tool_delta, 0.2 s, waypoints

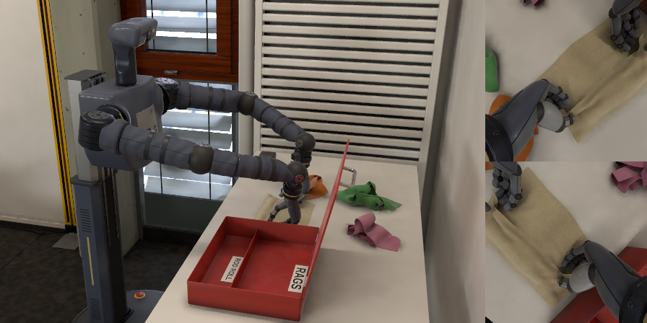R 114 918 1708, -69 70 18, 72 69 3, 20, tips 15 29 125, 21 64 125, 4 64 125, -13 65 122, -28 67 109. L 164 919 1901, -66 74 14, -65 -66 38, 20, tips 15 -29 124, 21 -64 125, 4 -64 125, -12 -65 122, -28 -67 109. Base. Camera 1747, 0 38 93, 100 0 0

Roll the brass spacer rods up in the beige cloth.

R498504493500500500501t500500499i500501501m500502500r500500500l500500500 L499496493500500500501t500500500i500500500m500499500r500500500l500500500 B500500500
